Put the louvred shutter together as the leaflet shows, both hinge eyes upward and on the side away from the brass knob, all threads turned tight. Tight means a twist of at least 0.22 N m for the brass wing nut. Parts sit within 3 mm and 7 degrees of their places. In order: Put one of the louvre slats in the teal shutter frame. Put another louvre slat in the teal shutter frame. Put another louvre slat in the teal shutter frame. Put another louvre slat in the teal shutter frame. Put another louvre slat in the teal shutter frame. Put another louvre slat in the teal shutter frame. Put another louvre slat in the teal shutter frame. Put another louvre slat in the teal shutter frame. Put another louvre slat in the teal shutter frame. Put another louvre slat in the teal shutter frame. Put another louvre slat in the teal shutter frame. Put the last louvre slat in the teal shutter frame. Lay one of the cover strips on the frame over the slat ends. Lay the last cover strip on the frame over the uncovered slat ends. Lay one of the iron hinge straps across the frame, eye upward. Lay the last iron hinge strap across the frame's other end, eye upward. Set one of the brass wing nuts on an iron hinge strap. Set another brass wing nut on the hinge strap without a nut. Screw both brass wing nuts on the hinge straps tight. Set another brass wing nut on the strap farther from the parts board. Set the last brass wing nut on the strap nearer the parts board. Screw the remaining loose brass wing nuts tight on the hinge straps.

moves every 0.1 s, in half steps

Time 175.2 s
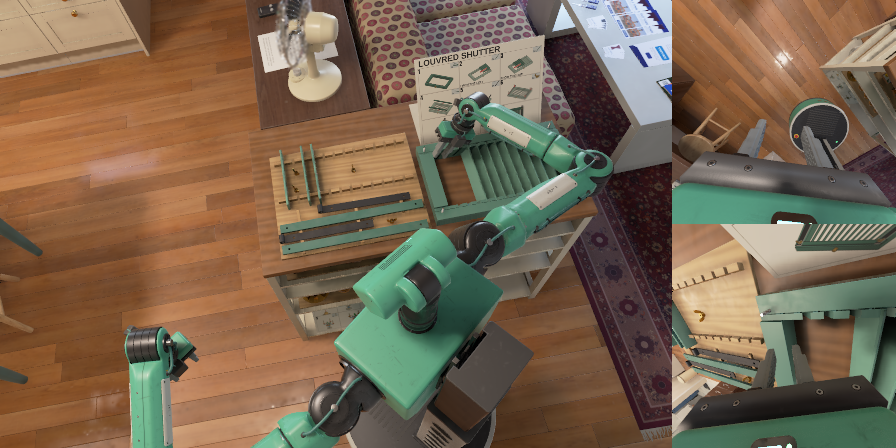C562 R547859495461591486590541517024e636803439 L378813317500600500569500573052e391786229

R375494504505502485500
R378494505505502485500
R378494505505500485500
R376494506506500487500
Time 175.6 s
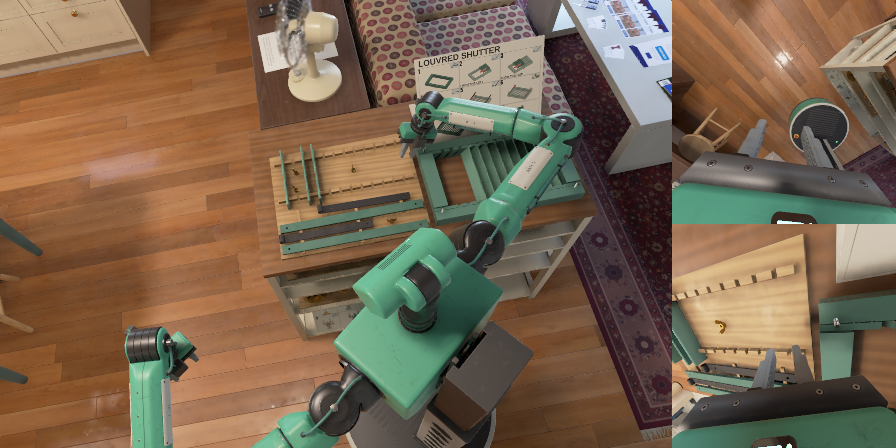C562 R520858497471595490594530517024e618789460 L378813317500600500569500573052e392786229

R376494506506500487500
R376494506505502485500
R378492505507502485500
R378492505507500485500
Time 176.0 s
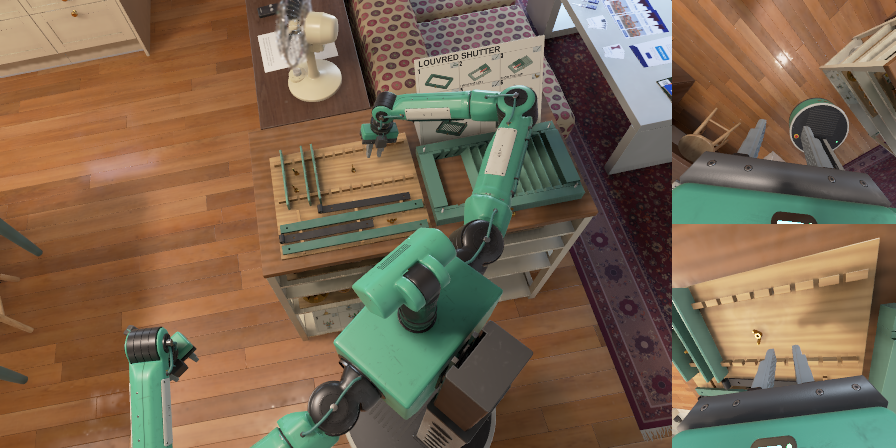C562 R493857498482598493597519517024e589779475 L378813317500600500569500573052e392786229

R378494505505500485500
R376494506506500487500
R378494505506500487500
R381492506506502487500
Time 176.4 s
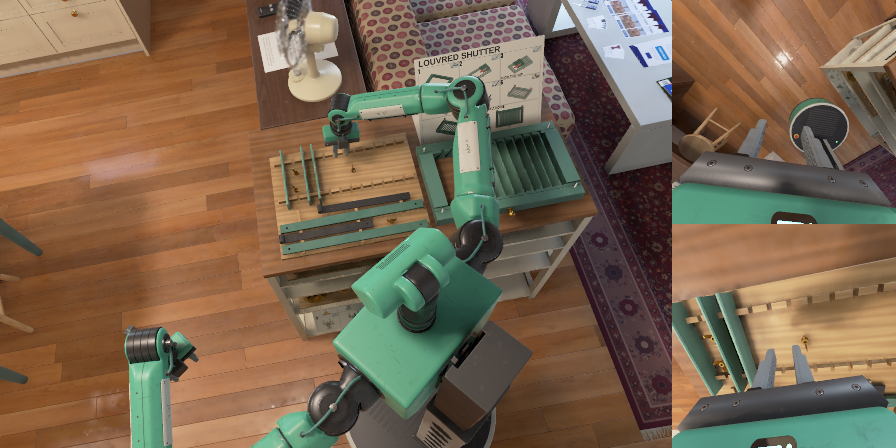C562 R466857499492600497598508518024e558774480 L378813317500600500569500573052e392786229

R391496505506502487500
R408504505505500490500
R439512503504500492500
R473516502
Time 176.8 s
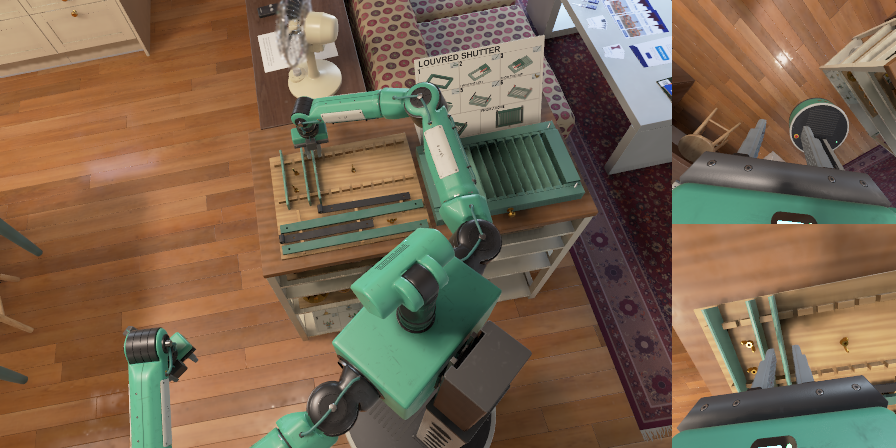C562 R446858500501600500598499517024e533776477 L378813317500600500569500573052e392786229

R494512500
hold
R503498501
hold
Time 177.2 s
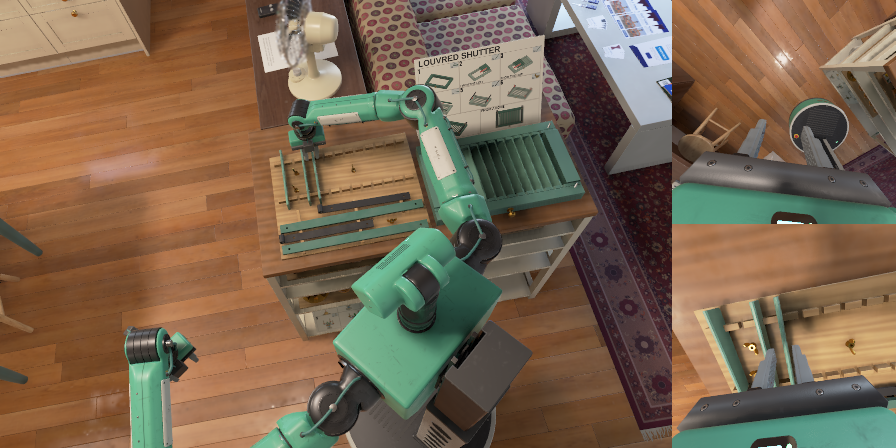C562 R445860500501600500598499517024e531777477 L378813317500600500569500573052e392786228

hold
hold
hold
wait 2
R504500500
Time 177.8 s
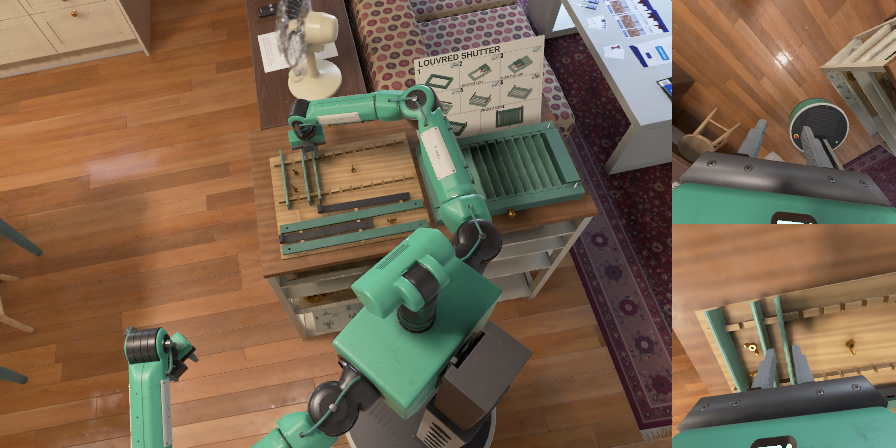C562 R445859500501600500598499517024e531777477 L378813317500600500569500573052e392786228

hold
hold
hold
R504510500
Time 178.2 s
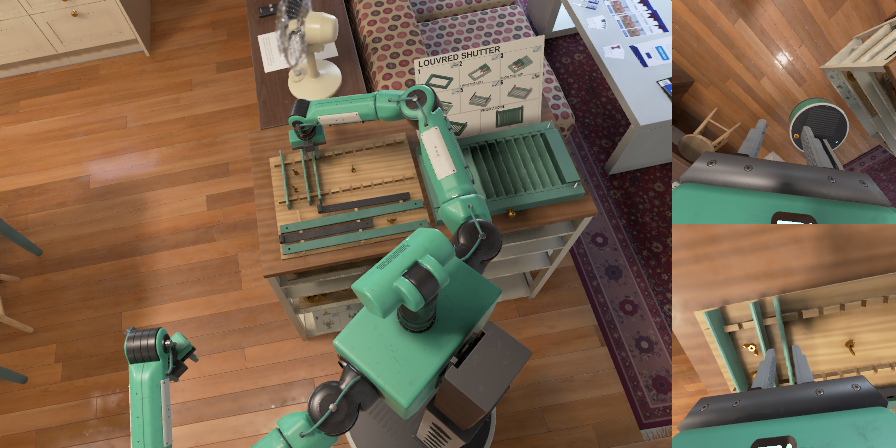C562 R445860501501600500598499517024e531777477 L378813317500600500569500573052e392786228

R504524500
R504536500499500503500
R503540501
R504534500
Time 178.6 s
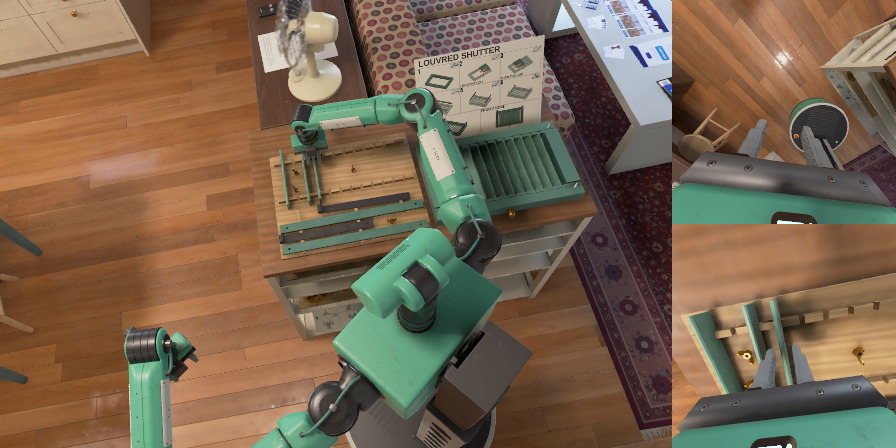C562 R445868501500600500598500517024e531780477 L378813317500600500569500573052e392786229

R502522499
R502510499
hold
hold
R504498500500500500476
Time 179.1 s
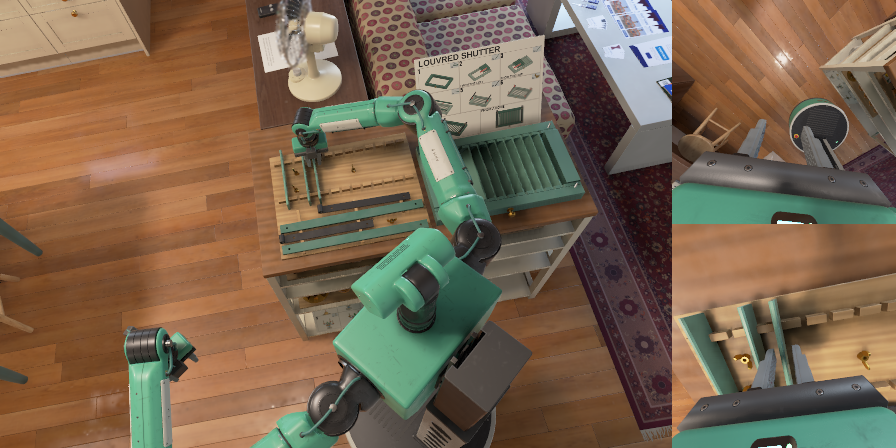C562 R445870501500600500598500518024e531782477 L378813317500600500569500573052e392786228

hold
hold
hold
hold
hold
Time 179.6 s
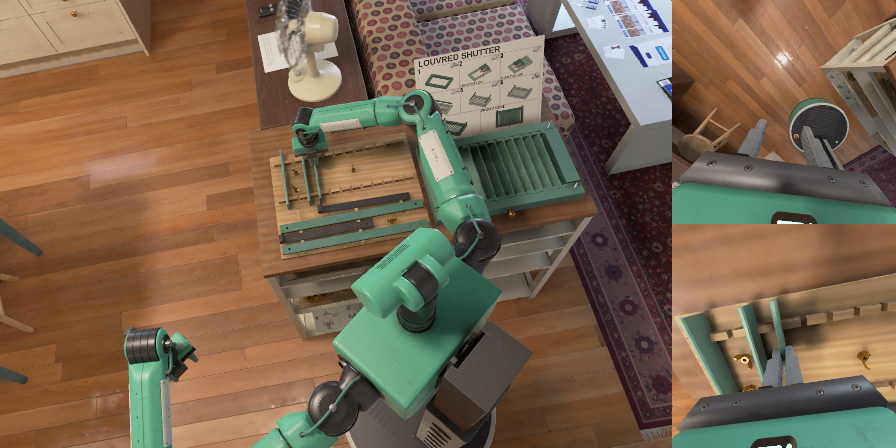C562 R445870501500600500598500518006e531782477 L378813317500600500569500573052e392786228

R502480499
R504456499
R510424498e514456497
R523408498501500502500e534452500
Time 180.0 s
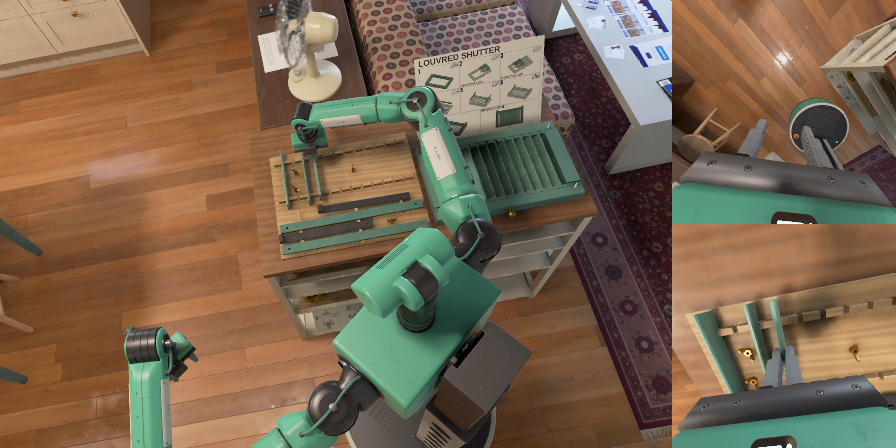C562 R446862501500600500598500517006e533777477 L378813317500600500569500573052e392786228

R550418496498500507500e567460507
R579448494497500510500
R604476493496500512500
R619496494497500514500
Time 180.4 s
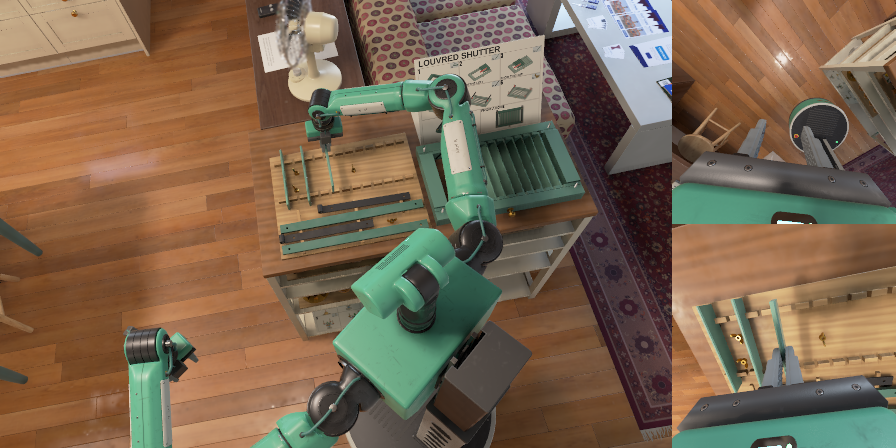C562 R461849500493600499598507517006e553771479 L378813317500600500569500573052e392786228

R628504493497500516500
R627504491496500517500
R627504491495500515500
R625504492497500514500
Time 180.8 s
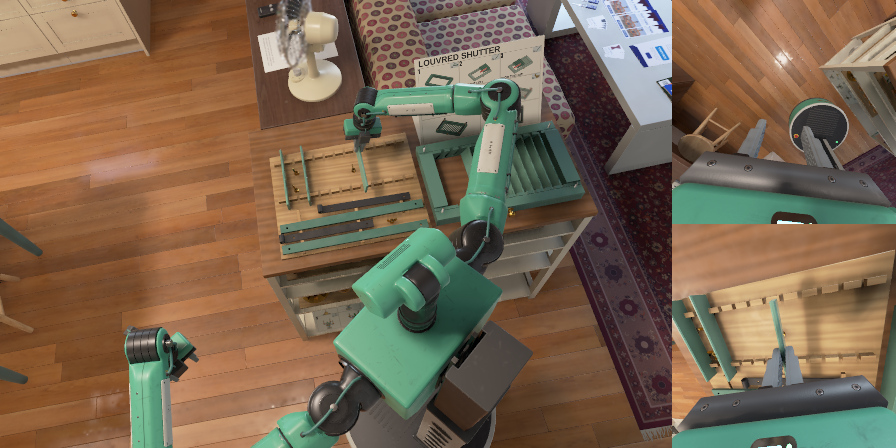C562 R488850499481598497597519517006e586777475 L379813317500600500569500573052e392786229

R625504492497500514500
R625502492497500516500
R625502492497500516500
R625502492497500516500
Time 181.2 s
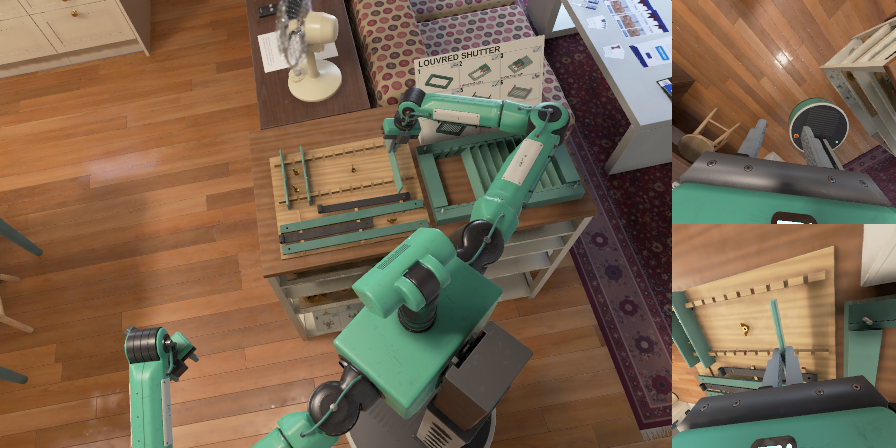C562 R511851497472596496594529517006e616788461 L378813317500600500569500573052e392786229

R622504490495498515500e599562410
R622504490495498515500
R621502491497500516500
R625502492497500516500
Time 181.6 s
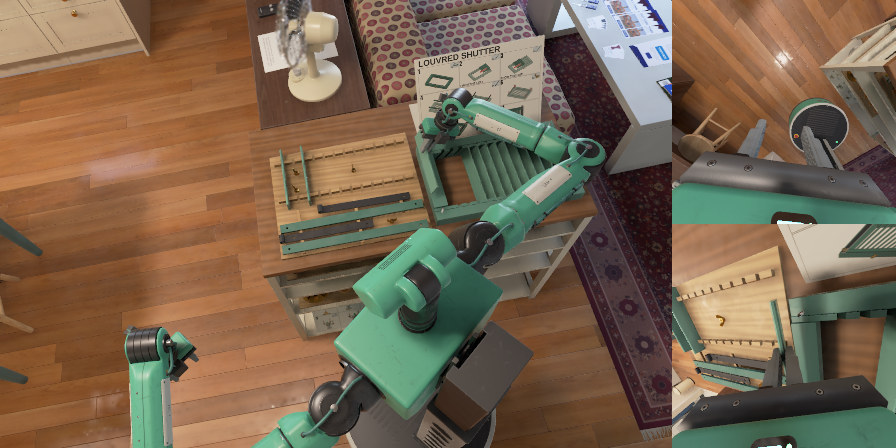C562 R541852496459591493590541516006e636802440 L378813317500600500569500573052e392786229

R625502492497500516500e553552403
R625502492497500514500e541550410
R621504493497500514500e531542418
R609508494497500514500e522532432
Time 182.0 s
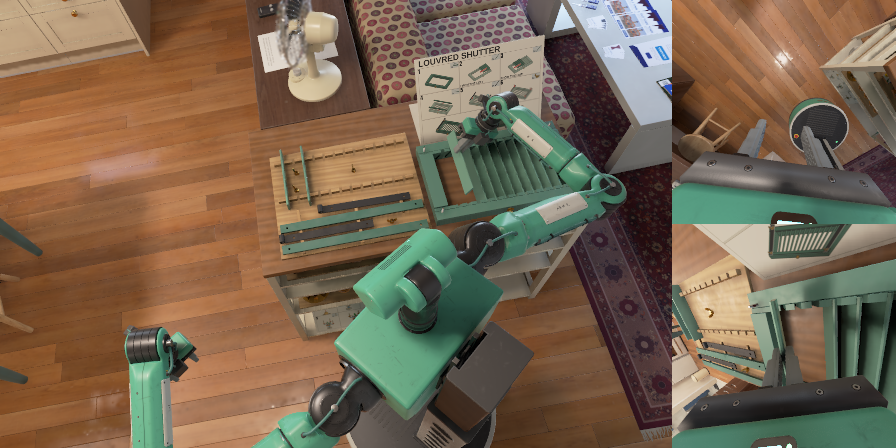C562 R567853494449586491584551515006e645812420 L379813317500600500569500573052e391786229

R583520493498500511500e513524450
R552530491499500509500e507518467
R519532493e501512487
R499528496
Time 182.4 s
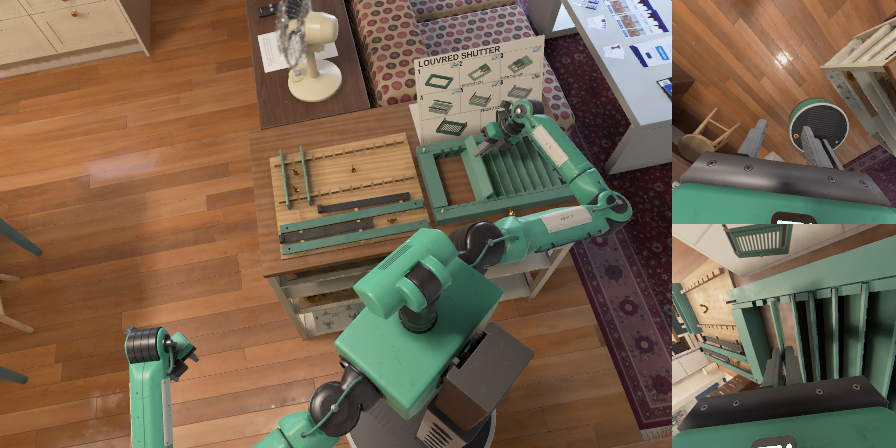C562 R580859492444582490581557514006e647817412 L379813317500600500569500573052e391786229

R493514498
R497504497
hold
hold
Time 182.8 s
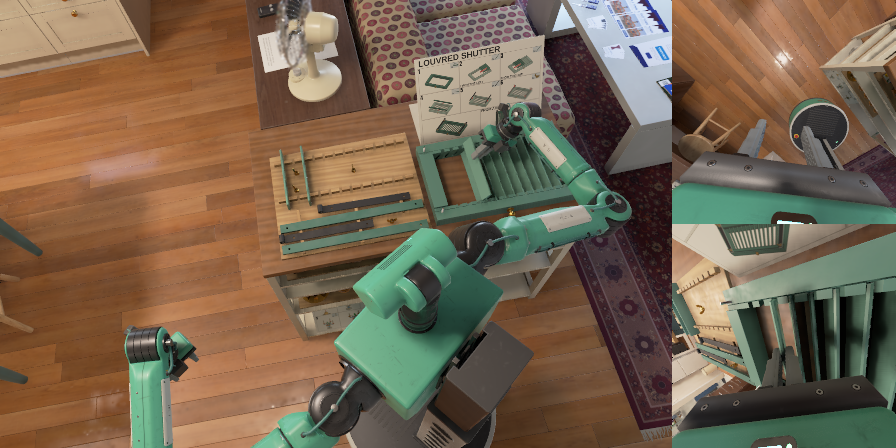C562 R579861492444582491581557514006e647817412 L379813317500600500569500573052e391786229

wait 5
R499498498
hold
hold
hold
R494502496
R490508495499498498500
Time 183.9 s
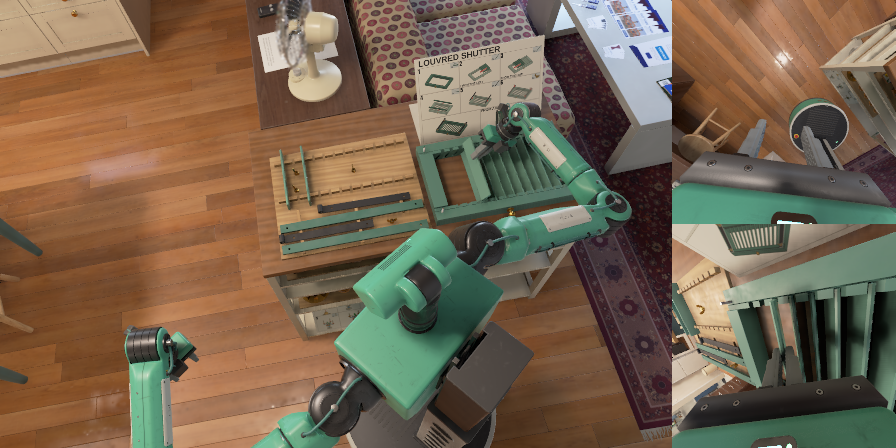C562 R578861492444582491581557514006e647817412 L379813317500600500569500573052e391786229

R488512496
R490512497
R492510496
R492510496
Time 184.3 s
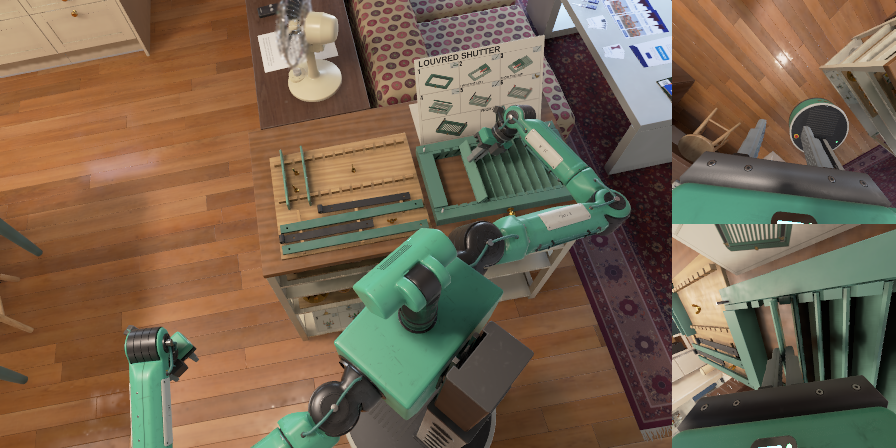C562 R576864492445583490581556515006e647816414 L378813317500600500569500573052e391786229

R486518497
R481526494e496508506
R479528495e494512507
R481524494
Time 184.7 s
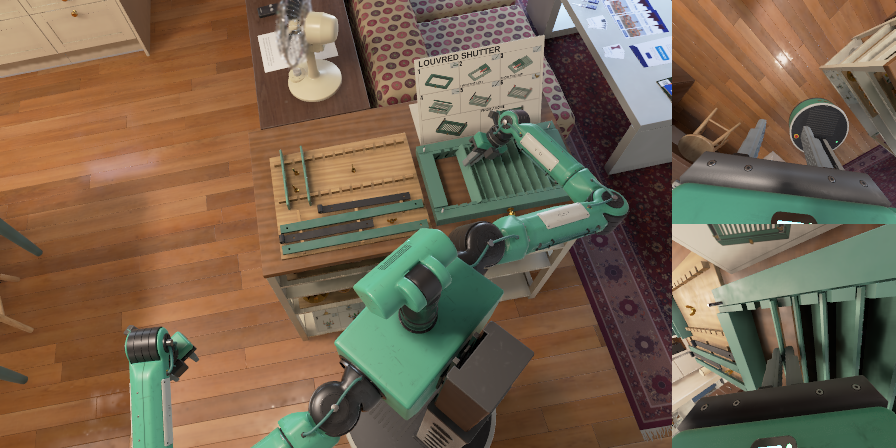C562 R572869491445583490582556515006e646818415 L379813317500600500569500573052e391786229

R490512495
R497502497
hold
hold
R499498498500500500510
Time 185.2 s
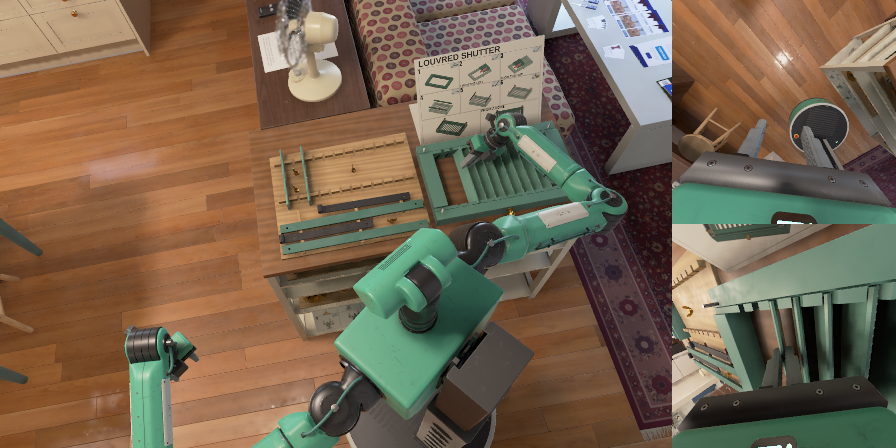C562 R571871491445583490581556515006e646818415 L379813317500600500569500573052e391786229

R499498498500500500506
hold
R501498497
R508490499
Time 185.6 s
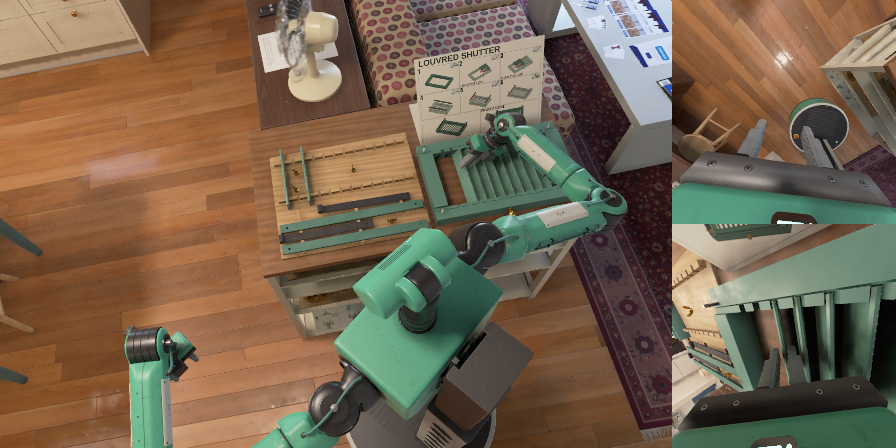C562 R571871491445583490581556515012e646818415 L378813317500600500569500573052e391786229

R517474500
R522458502500500500512
R521448505e503494497
R498452507500500496500e498492511
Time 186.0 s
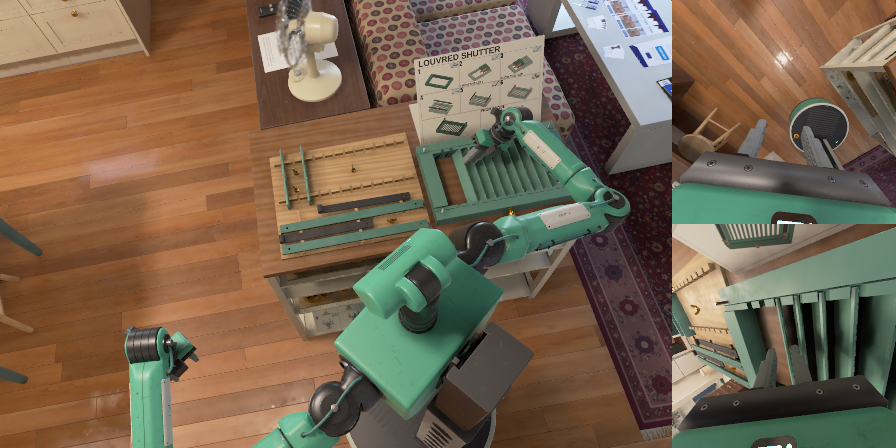C562 R574865492445583490582556515021e647816414 L379813317500600500569500573052e391786229

R460466507501500491500e491486533
R420482504502500489500
R393492504501500487500
R380494504503500486500e462458591
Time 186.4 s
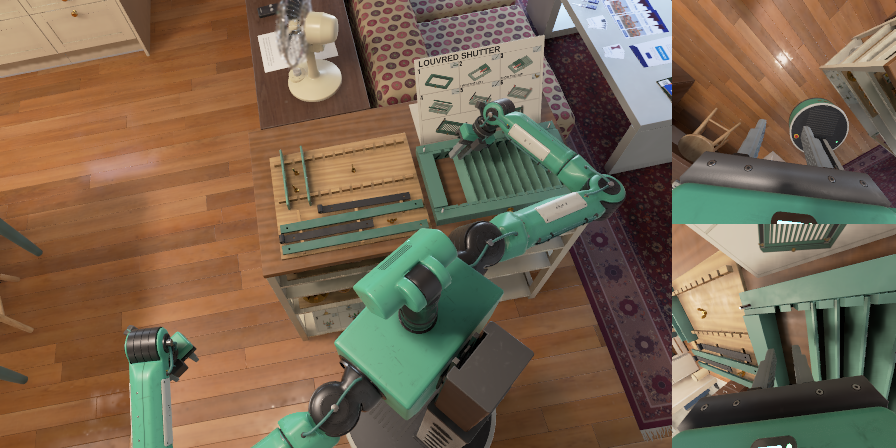C562 R560859493452587491586549515024e644811425 L378813317500600500569500573052e391786229

R379496502503500486500e454454594
R379494502503500486500e442446601
R377494503503500484500
R378494505503500484500
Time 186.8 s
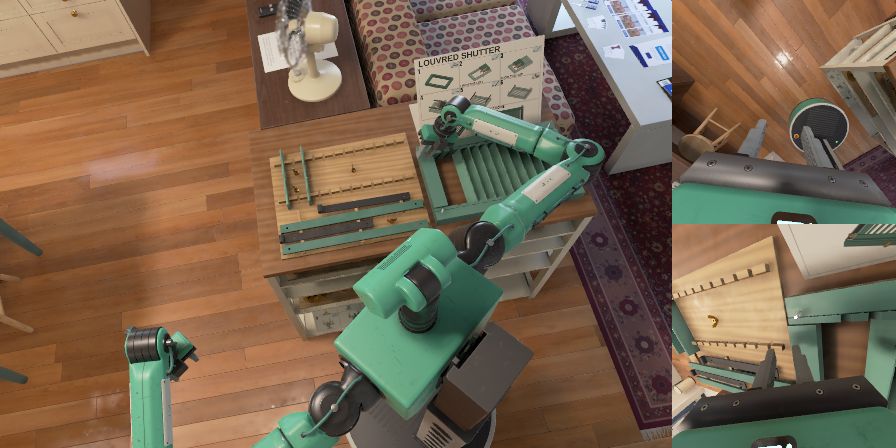C562 R533858495462592492591539516024e631799446 L379813317500600500569500573052e391786229

R378496505503500486500
R378496505503500486500
R377494503503502486500
R377494503503500486500
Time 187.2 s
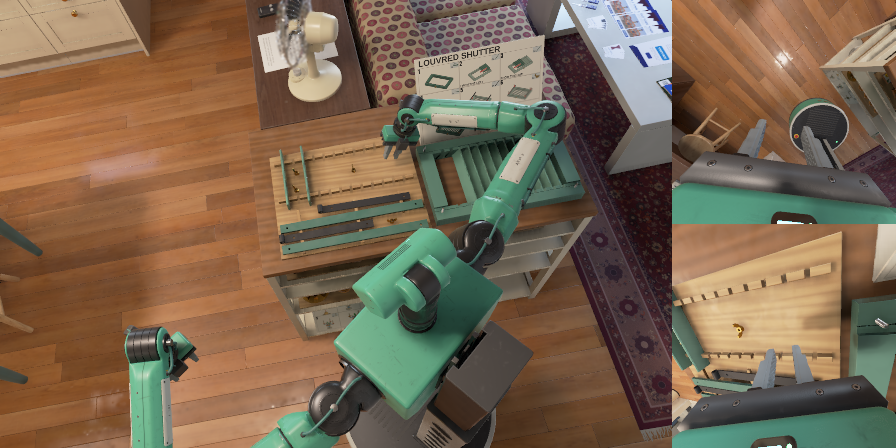C562 R507858496472596494594529517024e607785467 L378813317500600500569500573052e392786229

R378494505505500485500
R379494507505500485500
R378492505503500486500
R377494503503500486500
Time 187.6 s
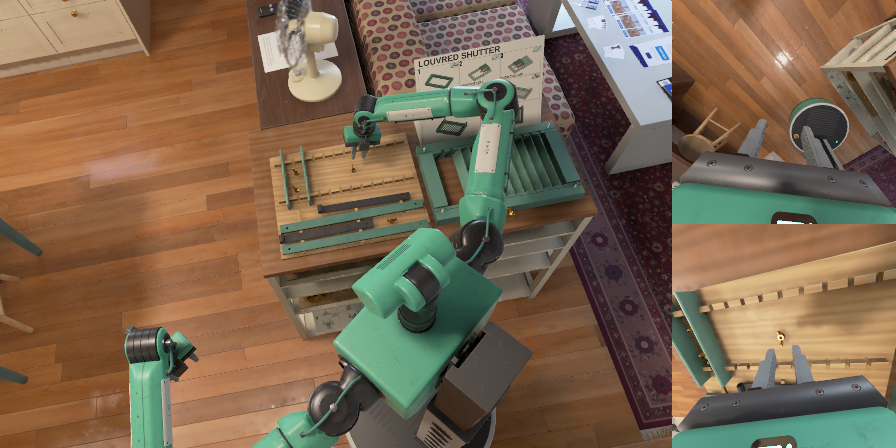C562 R480857497483598496597517517024e577776478 L378813317500600500569500573052e392786229

R378494505503500486500
R378494505503500486500
R381494506503500486500
R386496504504500488500
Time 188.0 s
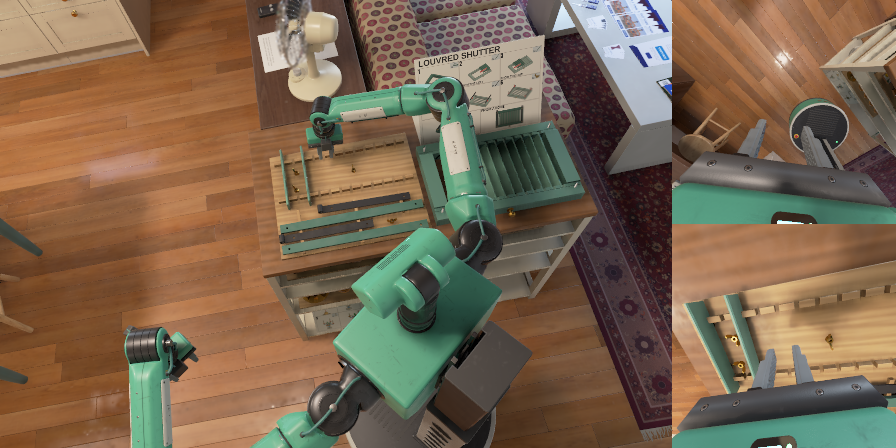C562 R453857498494600498598506518024e544774479 L378813317500600500569500573052e392786229

R399502504504500488500e368510473
R427508504504500492500e392510474
R458514503503500497500e434512482
R486514503502500499500e469516492
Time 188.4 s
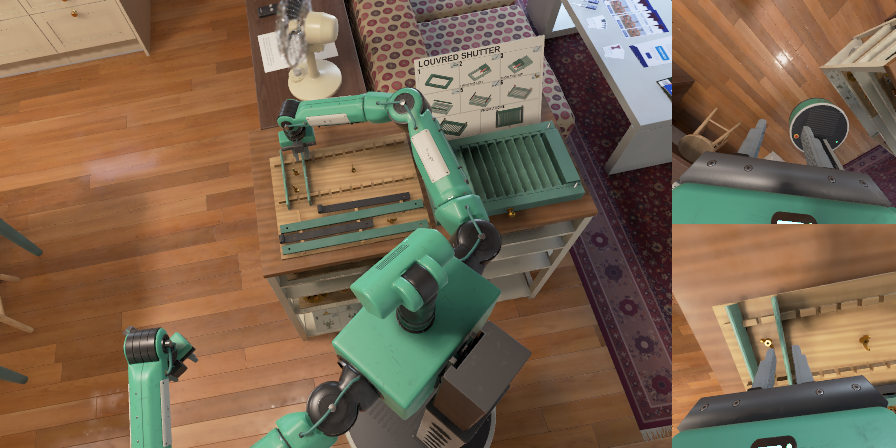C562 R437858499501600500598499518024e523776474 L378813317500600500569500573052e392786229

hold
hold
R503498501
hold
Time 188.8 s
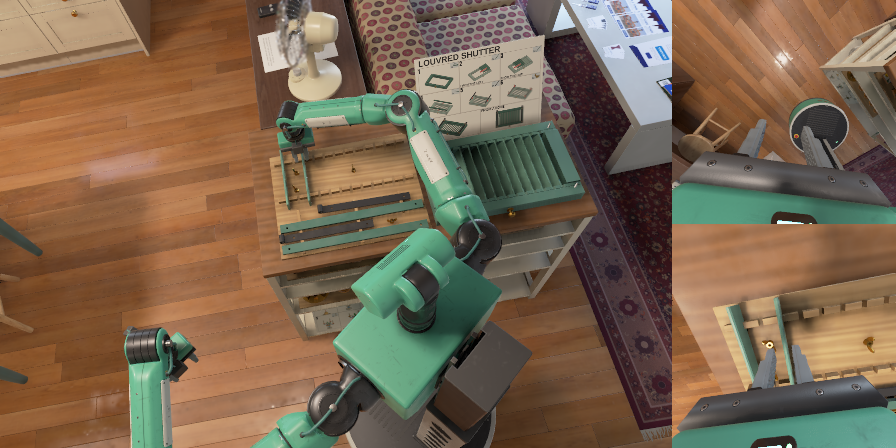C562 R436860499501600500598499518024e522777474 L378813316500600500569500573052e392786229

hold
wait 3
R504498500
hold
R504498500
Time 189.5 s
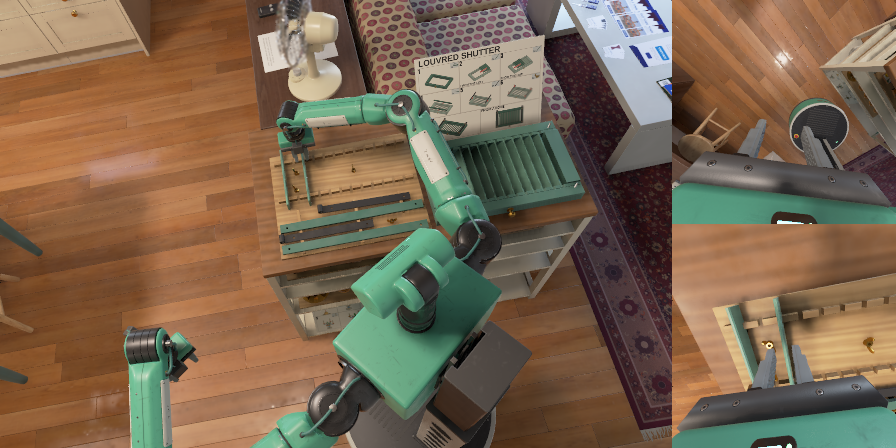C562 R436860499501600500598499518024e522777474 L378813317500600500569500573052e392786229

hold
hold
hold
R502510499
R502524499
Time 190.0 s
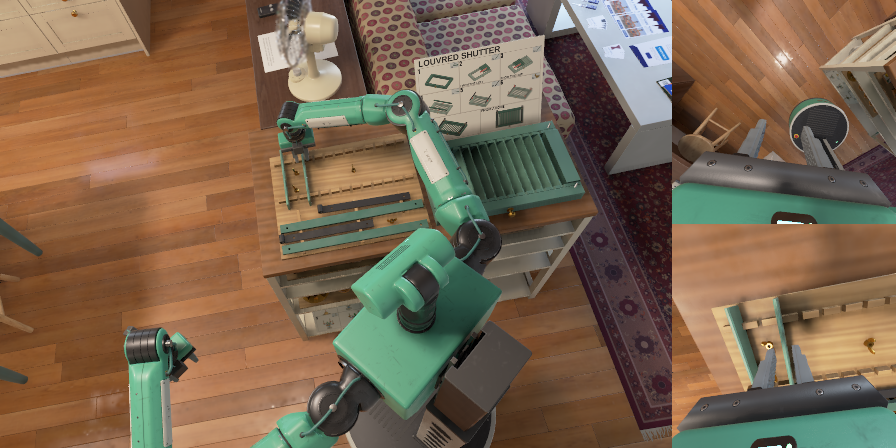C562 R436860499501600500598499518024e522777474 L378813317500600500569500573052e392786229

R504536500
R504538500500502500500
R504532500
R502522499
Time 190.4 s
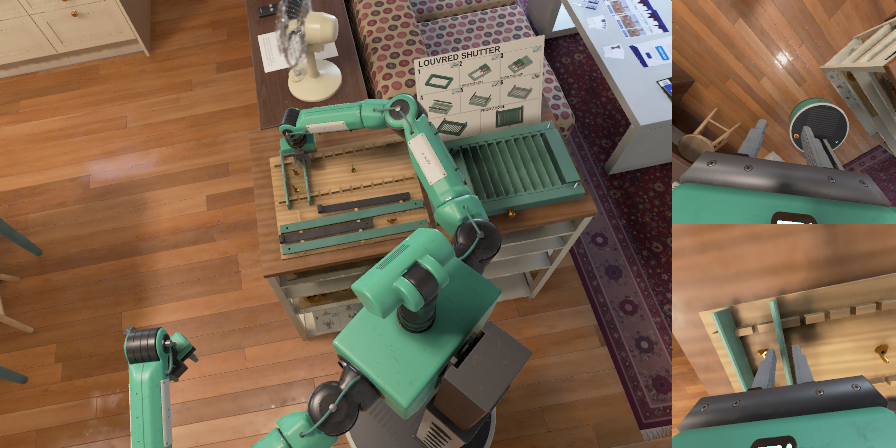C562 R436869499501600500599499517024e521781474 L378813317500600500569500573052e392786229

R502512499
hold
hold
R502496499501500502476
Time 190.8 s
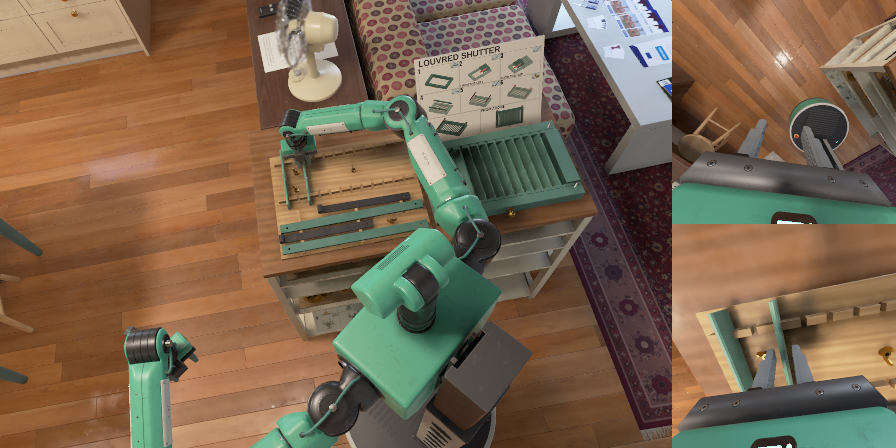C562 R436870499501600500599499517023e521782474 L378813317500600500569500573052e392786229

hold
hold
hold
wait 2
R504478499
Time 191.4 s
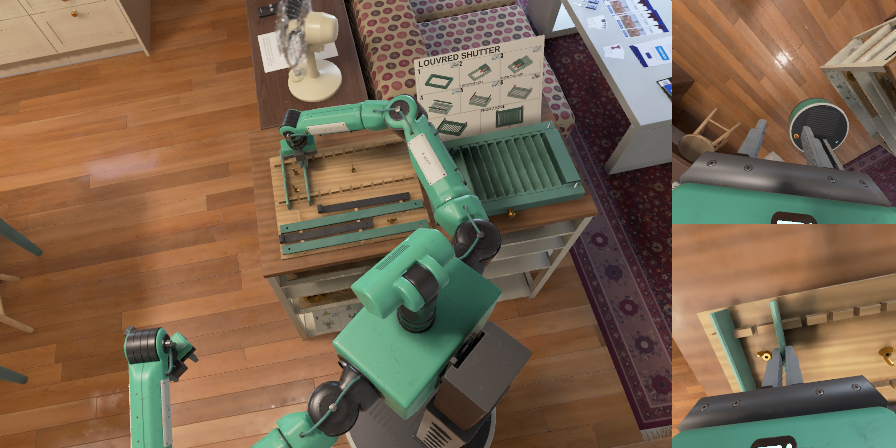C562 R436870499500600500599500517006e521782474 L378813317500600500569500573052e392786229

R504456499
R510426498
R525410497499500503500
R552420496498500505500
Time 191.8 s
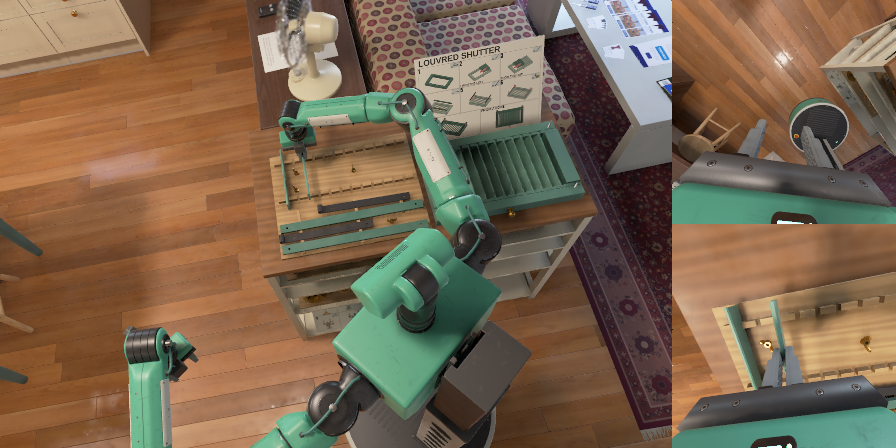C562 R438856499499600500599501517006e526775475 L378813317500600500569500573052e392786229

R580448496497500510500
R607476496496500512500e625482520
R622494495497500514500
R628504493497500514500
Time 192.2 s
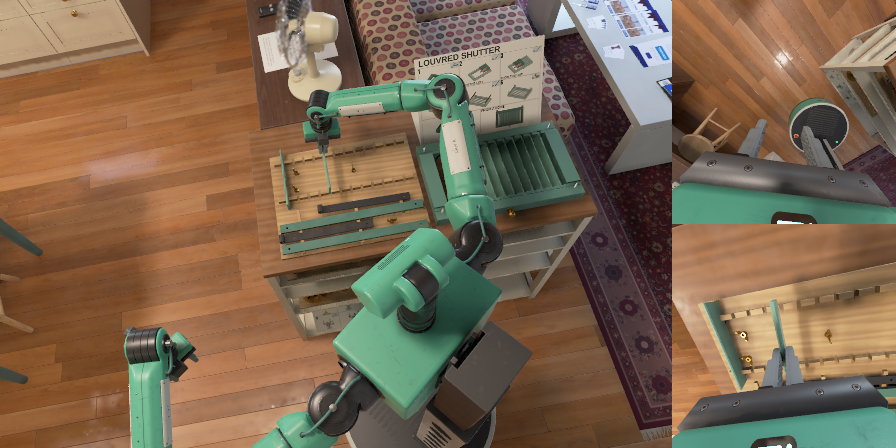C562 R459849498491600499598509517006e552770479 L378813317500600500569500573052e392786229

R629506490496500517500
R627504491496498517500
R628504493497498514500
R627504491497500514500
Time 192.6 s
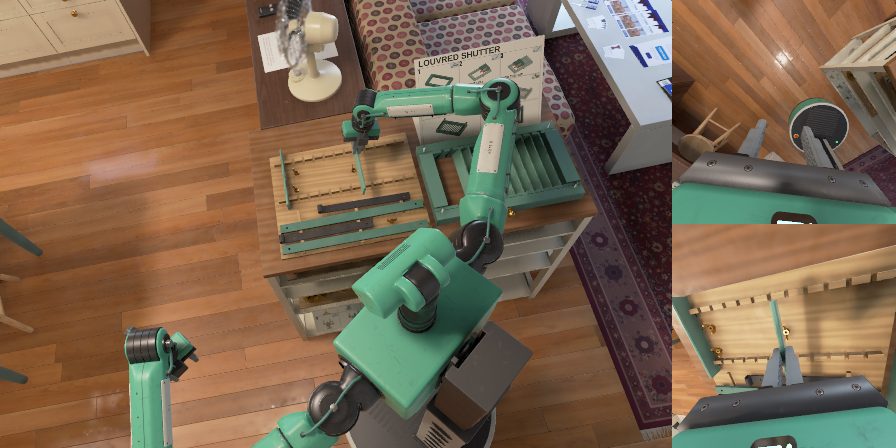C562 R486850497479598497596521517006e586777475 L378813317500600500569500573052e392786229

R625504492496500517500
R627504491496500517500
R625504492497500514500
R626504494497500514500
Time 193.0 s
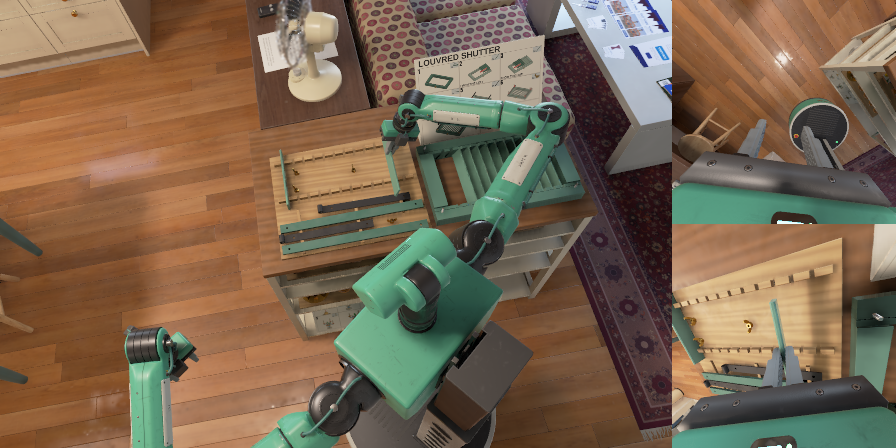C562 R512851495468595495593533516006e615788461 L379813317500600500569500573052e392786229

R626502494497500516500e604562406
R627502491497500516500e593568399
R625502492497500516500e580568395
R625502492497500514500e563562400
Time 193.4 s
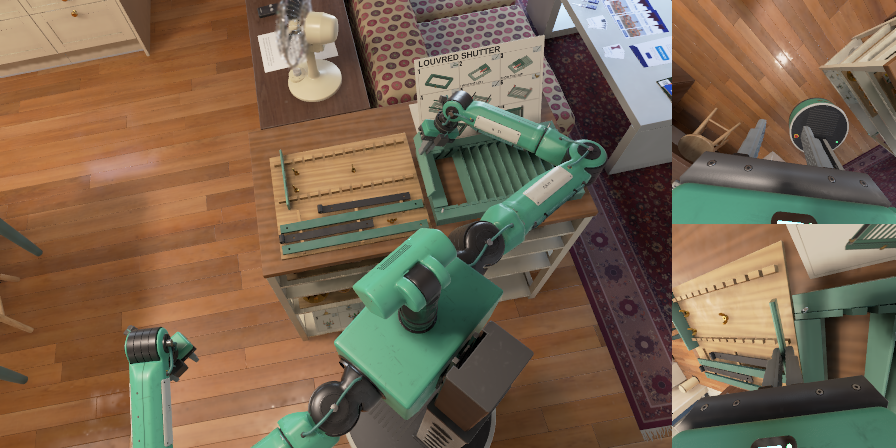C562 R539852494457590493589544516006e636803440 L379813317500600500569500573052e392786229

R623502492497500514500e550554405
R621506493497500514500e539546411
R612508492497500514500e530538420
R585518494498500511500e519528442
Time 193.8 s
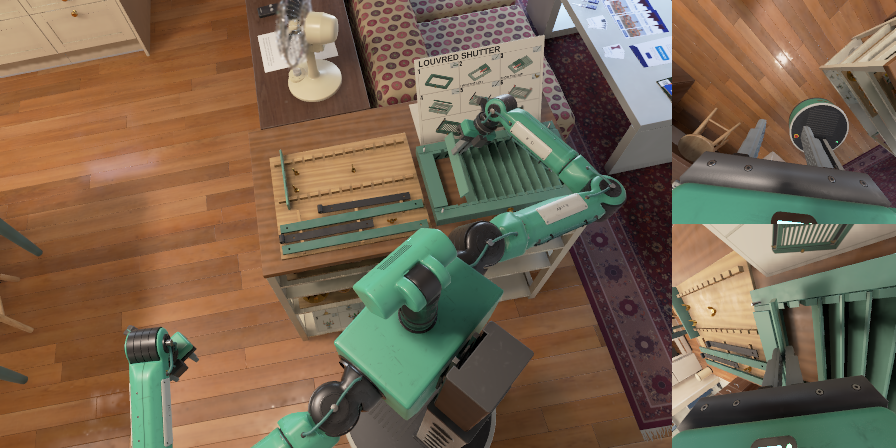C562 R565854492448585491583553514006e645813420 L379813317500600500569500573052e392786229

R553530493499500509500
R519532495
R498528494499500503500
R492514496
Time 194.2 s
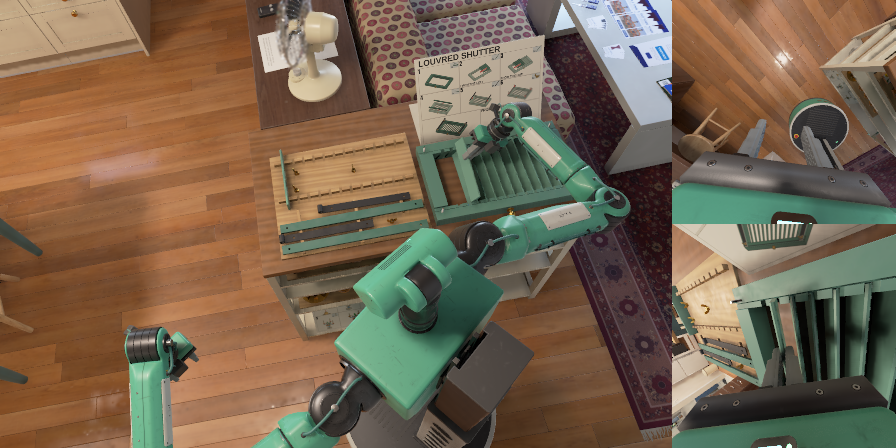C562 R571859491444582491581557514006e647816415 L379813317500600500569500573052e391786229

hold
hold
hold
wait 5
R499498498
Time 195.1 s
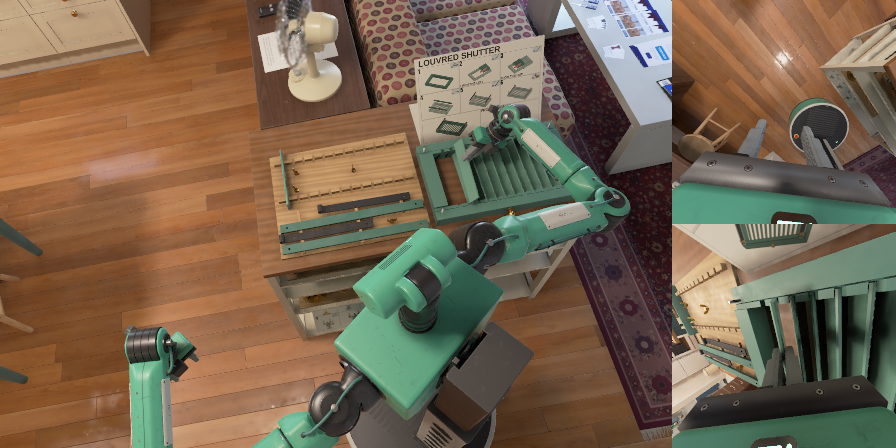C562 R571861491444582490581557514006e647816415 L378813317500600500569500573052e391786229

R499498496
hold
hold
hold
R497506499499498498500
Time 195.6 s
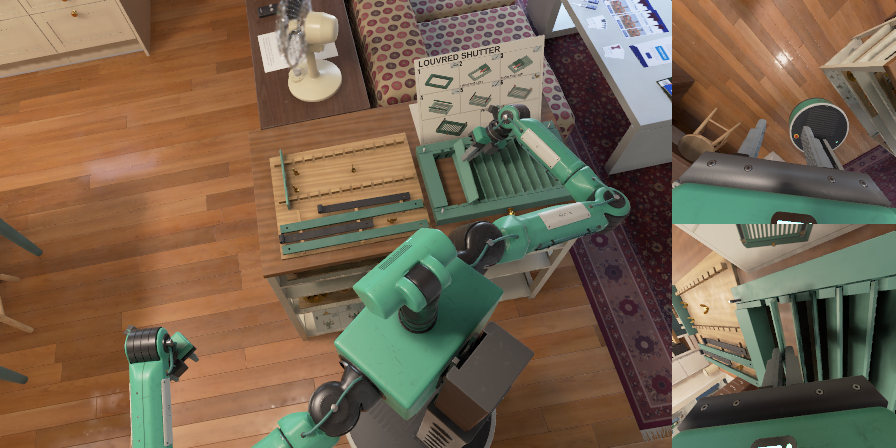C562 R570861491444582490581557514006e647816415 L378813317500600500569500573052e391786229

R495512498
R492512496
R492510496e497506503
R492510496e497506503
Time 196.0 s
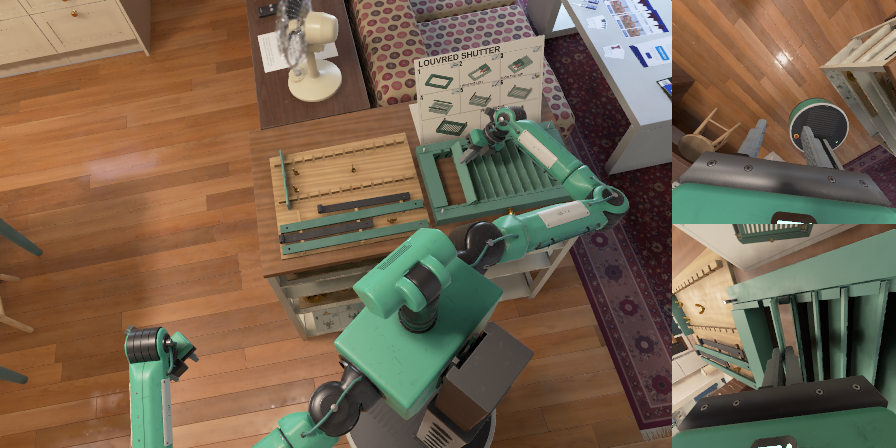C562 R569864491445583490581556514006e646816416 L378813317500600500569500573052e391786229

R490512497e498504505
R485518495e496502508
R481526494e496502508
R479526495e495500510
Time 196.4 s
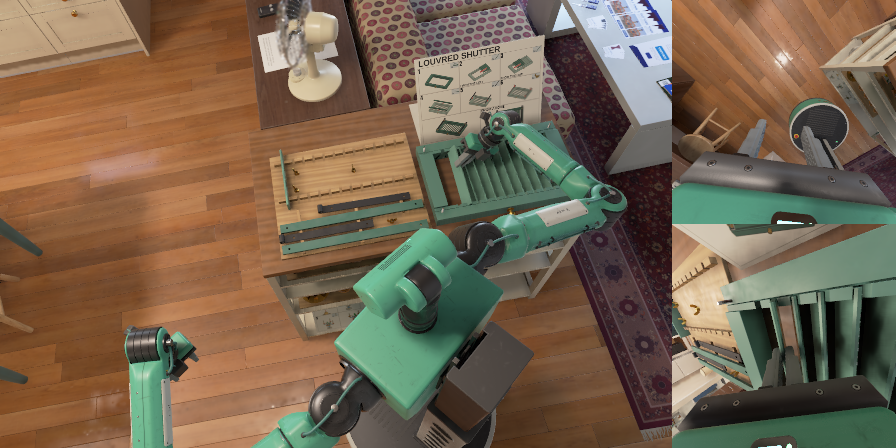C562 R565869490445583490581556514006e646816417 L379813317500600500569500573052e391786229

R483524496e495500510
R490512497e498500505
Re499502503
hold
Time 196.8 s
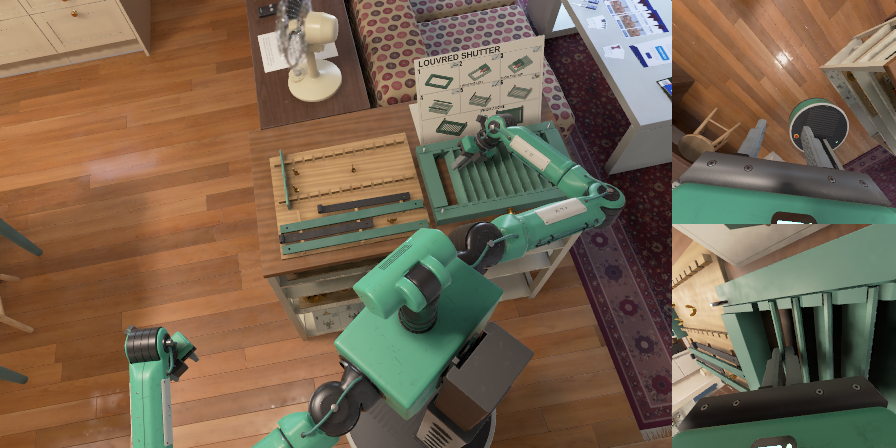C562 R564871490445583489581556514006e645816419 L379813317500600500569500573052e391786229

hold
R499498498
hold
R499498498502500499510
R499498498502500499506
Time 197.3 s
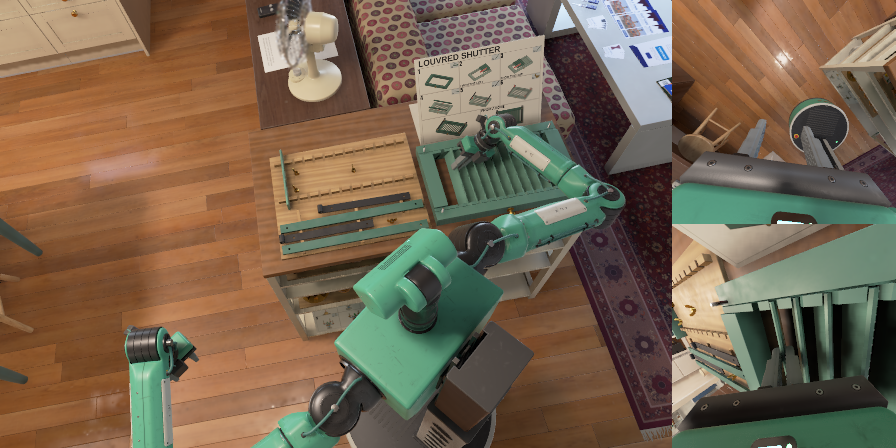C562 R563871490445583489582556515016e645816419 L379813317500600500569500573052e391786229

hold
hold
R504496499
R513484500
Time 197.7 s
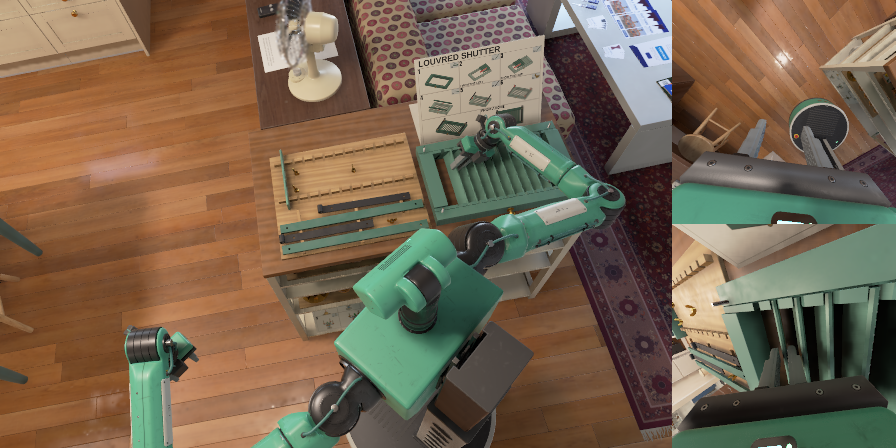C562 R564871490445583490582556515012e645816418 L378813317500600500569500573052e391786229

R522468500500500500512
R523454504
R515446505499500498500e502494499
R482458504500500496500e492494520
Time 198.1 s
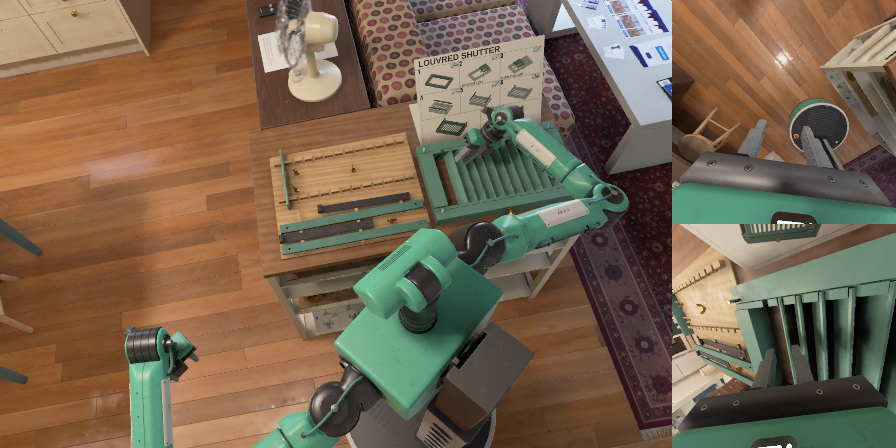C562 R567861491446583490582555514024e646815417 L379813317500600500569500573052e391786229

R444474504501500491500e486480544
R408488505502500489500e477466569
R386492504503500486500e465454588
R379494502503500486500e450450600
